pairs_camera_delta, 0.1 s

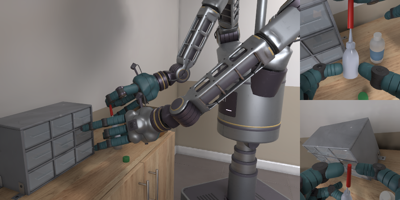R -182 16 977, -90 40 -18, -9 24 97, 23, tips 0 -27 208, 37 161 210, 0 24 211, -37 164 206. L -141 145 943, -72 31 62, 66 6 75, 30, tips 0 32 208, 37 -130 229, 0 -27 210, -37 -78 244. Camera 442, 0 -98 -21

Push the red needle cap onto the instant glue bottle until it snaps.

R: position x=+0 y=+0 z=+0 grip=-6 thumb thumb_x=+0 thumb_y=+5 thumb_z=+0 index index_x=+0 index_y=+4 index_z=-3 middle middle_x=+0 middle_y=-5 middle_z=+0 ring ring_x=+0 ring_y=+0 ring_z=-1 | L: position x=+0 y=+0 z=+0 grip=-15 thumb thumb_x=+0 thumb_y=-2 thumb_z=-2 index index_x=+0 index_y=+0 index_z=+0 middle middle_x=+0 middle_y=+4 middle_z=-2 ring ring_x=+0 ring_y=+0 ring_z=+0
